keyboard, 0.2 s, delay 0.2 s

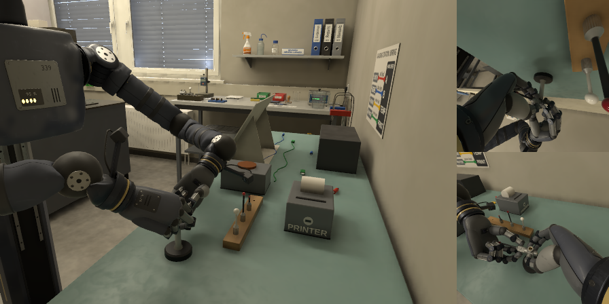R -104 312 522, 12 78 61, 98 0 -20, 19, tips 15 30 124, 24 63 125, 6 63 125, -10 43 56, -22 42 50. L -92 314 557, -21 1 -98, 52 -85 -12, 9, tips 15 -34 124, 25 -56 126, 6 -60 125, -10 -40 65, -21 -39 59. Camera 1244, 1 29 96, 100 -2 0

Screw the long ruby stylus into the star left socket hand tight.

R> x14 L> f1 k4 l19 x9 thumb 1 -8 -2 index 0 3 -1 middle 0 2 -1 ring 0 0 -1 little 0 0 -1
